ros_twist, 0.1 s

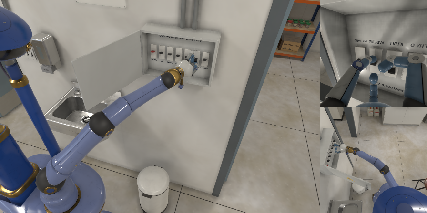R 490 678 1335, 30 95 -11, -82 32 48, 9, tips 0 0 147, 16 10 109, -16 10 109. Camera 640 -316 1909, -24 71 -66, 95 32 0

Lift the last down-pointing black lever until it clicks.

twist: {linear: {x: -0.002, y: -0.011, z: 0.035}, angular: {x: 0.00, y: 0.00, z: 0.00}}
gripper: {position: 0.010}
thumb: {thumb_x: 0.000, thumb_y: 0.000, thumb_z: 0.000}
index: {index_x: 0.000, index_y: 0.000, index_z: 0.000}
middle: {middle_x: 0.000, middle_y: 0.000, middle_z: 0.000}
